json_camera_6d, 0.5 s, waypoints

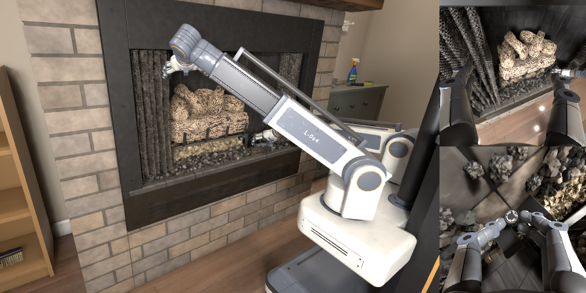R 218 -19 1472, -62 38 69, -77 -45 -45, 20, tips 0 -20 144, 12 19 146, -12 15 146. L -122 -262 877, -14 3 99, 99 -3 14, 126, tips 0 75 145, 12 -74 147, -12 -74 147. Camera 1104, 3 -93 -37
{"right": {"position": [0.218, -0.019, 1.472], "rotation": [-0.137, 0.812, -0.568, -0.774, -0.445, -0.449], "gripper": 0.020, "thumb": [0.000, -0.020, 0.144], "index": [0.012, 0.019, 0.146], "middle": [-0.012, 0.015, 0.146]}, "left": {"position": [-0.122, -0.262, 0.877], "rotation": [-0.037, -0.999, 0.024, 0.989, -0.033, 0.142], "gripper": 0.126, "thumb": [0.000, 0.075, 0.145], "index": [0.012, -0.074, 0.147], "middle": [-0.012, -0.074, 0.147]}}

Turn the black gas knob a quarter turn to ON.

{"right": {"position": [0.217, -0.015, 1.472], "rotation": [-0.136, 0.812, -0.568, -0.775, -0.444, -0.449], "gripper": 0.001, "thumb": [0.000, 0.004, 0.134], "index": [0.012, 0.000, 0.139], "middle": [-0.012, -0.003, 0.138]}, "left": {"position": [-0.122, -0.262, 0.878], "rotation": [-0.037, -0.999, 0.036, 0.989, -0.031, 0.145], "gripper": 0.126, "thumb": [0.000, 0.075, 0.145], "index": [0.012, -0.074, 0.147], "middle": [-0.012, -0.074, 0.147]}}
